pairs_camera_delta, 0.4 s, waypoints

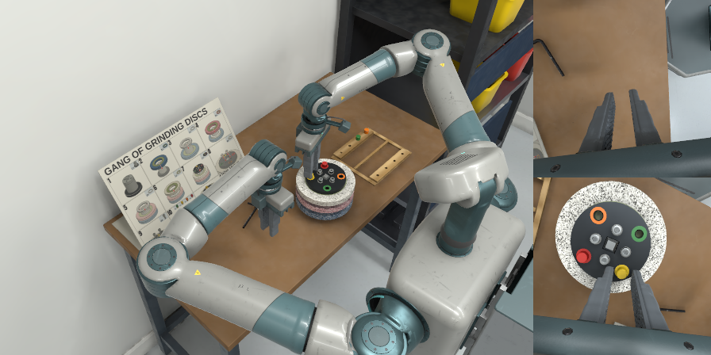R 129 -22 1563, 2 68 73, -49 64 -59, 26. L 7 132 1417, 2 68 73, 72 50 -49, 22. Base. Camera 1275, -2 -68 -73

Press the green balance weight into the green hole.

R: position x=+0 y=-3 z=-3 rotation rx=+0.1 ry=+0.0 rz=+0.0 | base forward=+0 left=+0 turn_left=+0.0
